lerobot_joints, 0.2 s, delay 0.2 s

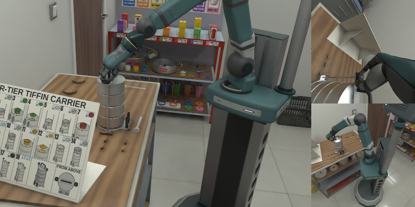R joints 36 11 113 11 -37, 502 -333 1147, -4 -42 -91, 99 -13 2, 12, tips 15 27 124, 15 65 125, 6 44 69. Torso joints 701. Base. Camera 1325 459 1620, -74 -51 -45, -59 80 6
{"j1.pos": 36.2, "j2.pos": 11.0, "j3.pos": 113.3, "j4.pos": 11.4, "j5.pos": -36.7, "grip.pos": 13, "thumb_x.pos": 14.9, "thumb_y.pos": 27.5, "thumb_z.pos": 124.0, "index_x.pos": 15.0, "index_y.pos": 65.1, "index_z.pos": 125.3, "middle_x.pos": 6.5, "middle_y.pos": 44.1, "middle_z.pos": 69.3, "t1.pos": 700.6, "forward.pos": 0.0, "left.pos": 0.0, "turn_left.pos": 0.0}

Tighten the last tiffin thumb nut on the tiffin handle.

{"j1.pos": 39.3, "j2.pos": 13.0, "j3.pos": 108.4, "j4.pos": 20.8, "j5.pos": 5.9, "grip.pos": 0, "thumb_x.pos": 15.3, "thumb_y.pos": 35.7, "thumb_z.pos": 121.9, "index_x.pos": 16.1, "index_y.pos": 57.1, "index_z.pos": 123.2, "middle_x.pos": 6.5, "middle_y.pos": 44.1, "middle_z.pos": 65.4, "t1.pos": 700.6, "forward.pos": -0.1, "left.pos": 0.0, "turn_left.pos": 0.0}
